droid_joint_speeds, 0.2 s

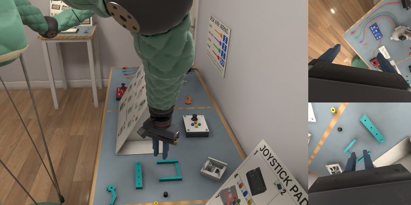R joints 49 92 -102 123 -126 47 29, 358 -562 898, 0 -1 -100, -29 96 -1, 22. L joints 45 18 -24 82 32 -115 22, 905 236 1119, 2 0 -100, 0 -100 -1, 110. Torso joints 933. Base. Camera -167 -1056 1503, 62 62 -49, 71 -70 0

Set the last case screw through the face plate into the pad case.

[-0.18, 0.16, -0.04, 0.11, -0.17, -0.17, -1.15, 0.80, 0.00, 0.00, 0.00, -0.01, 0.00, 0.00, 0.00, 0.00, 0.000, 0.000, 0.000, 0.00]
